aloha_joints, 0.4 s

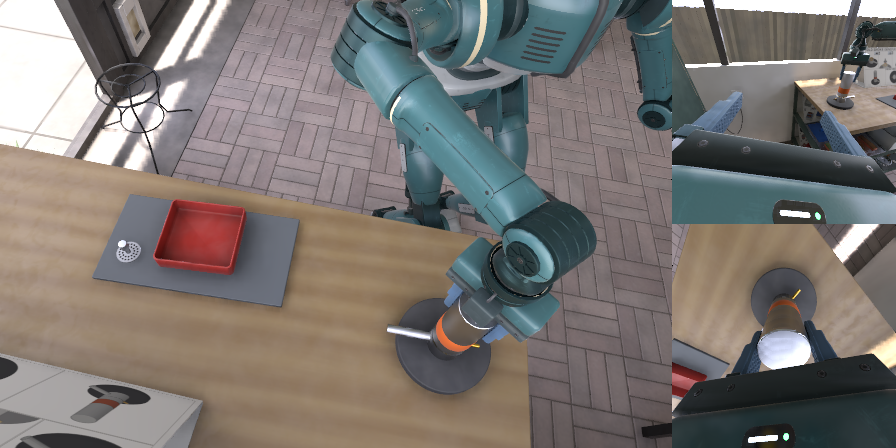R joints -54 131 52 71 -66 89 -99, 529 -394 953, 0 0 -100, 91 41 0, 56. L joints 24 24 17 140 -109 78 -16, 423 183 1065, 72 -69 -7, -69 -69 -22, 110. Torso joints 268. Base. Camera 636 -658 1504, -46 21 -86, 32 95 6
[0.423, 0.426, 0.291, 2.441, -1.896, 1.357, -0.285, 1.00, -0.951, 2.289, 0.914, 1.242, -1.149, 1.549, -1.737, 0.51, 0.268, 0.000, 0.000, 0.000]

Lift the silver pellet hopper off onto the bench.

[0.423, 0.426, 0.291, 2.442, -1.896, 1.358, -0.284, 1.00, -0.964, 2.277, 0.954, 1.249, -1.184, 1.568, -2.641, 0.42, 0.268, 0.000, 0.000, 0.000]
